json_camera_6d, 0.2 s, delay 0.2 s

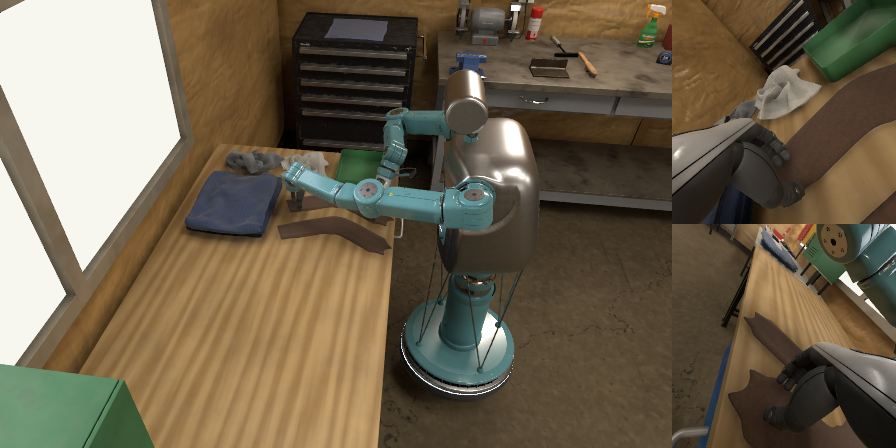R 145 -36 1822, -1 77 64, -65 48 -59, 36, tips 16 22 124, 21 72 125, 4 72 125. L -138 -75 1866, -1 77 64, 21 63 -75, 35, tips 16 -22 124, 21 -72 125, 4 -72 125. Base. Camera 1979, 1 -77 -64
{"right": {"position": [0.145, -0.036, 1.822], "rotation": [0.757, 0.420, -0.501, -0.654, 0.477, -0.587], "gripper": 0.036, "thumb": [0.016, 0.022, 0.124], "index": [0.021, 0.072, 0.125], "middle": [0.004, 0.072, 0.125]}, "left": {"position": [-0.138, -0.075, 1.866], "rotation": [0.977, -0.132, 0.167, 0.213, 0.626, -0.750], "gripper": 0.035, "thumb": [0.016, -0.022, 0.124], "index": [0.021, -0.072, 0.125], "middle": [0.004, -0.072, 0.125]}, "base": [0.000, 0.000, 0.000]}

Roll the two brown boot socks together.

{"right": {"position": [0.145, -0.031, 1.826], "rotation": [0.757, 0.420, -0.501, -0.654, 0.478, -0.587], "gripper": 0.036, "thumb": [0.016, 0.022, 0.124], "index": [0.021, 0.072, 0.125], "middle": [0.004, 0.072, 0.125]}, "left": {"position": [-0.138, -0.070, 1.870], "rotation": [0.977, -0.132, 0.167, 0.213, 0.626, -0.750], "gripper": 0.035, "thumb": [0.015, -0.022, 0.124], "index": [0.021, -0.072, 0.125], "middle": [0.004, -0.072, 0.125]}, "base": [0.000, 0.000, 0.000]}
